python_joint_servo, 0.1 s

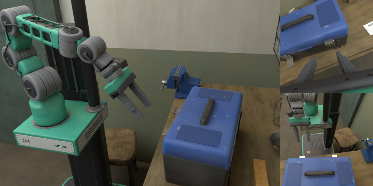R joints -70 -49 58 97 -17 38 6, 138 451 216, -2 60 -80, 98 -15 -14, 56. Torso joints 529. Camera 884 692 690, -84 -28 -47, -29 96 -6
arm.servo_j([-1.222, -0.859, 1.008, 1.696, -0.289, 0.665, 0.102])
arm.gripper.move(0.056)
torso.move(0.529)

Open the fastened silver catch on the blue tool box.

arm.servo_j([-1.276, -0.875, 1.041, 1.709, -0.134, 0.588, -0.046])
